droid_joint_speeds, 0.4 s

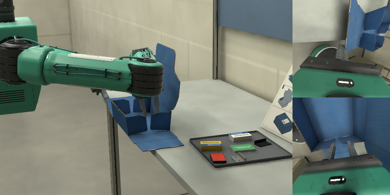R joints 83 34 -90 112 75 -86 -13, 541 -94 87, 15 1 -99, 99 2 15, 40. L joints 18 78 -38 119 101 -45 21, 469 306 27, 25 -64 -73, -10 -77 63, 0. Torso joints 634. Base. Camera 35 -1687 602, 28 92 -27, 95 -30 -3

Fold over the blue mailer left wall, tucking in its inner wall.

[0.00, 0.00, 0.00, 0.00, 0.00, 0.00, 0.00, 0.62, 0.32, -0.14, 0.10, 0.09, 0.16, -0.47, 0.33, 0.87, 0.000, 0.000, 0.000, 0.000]
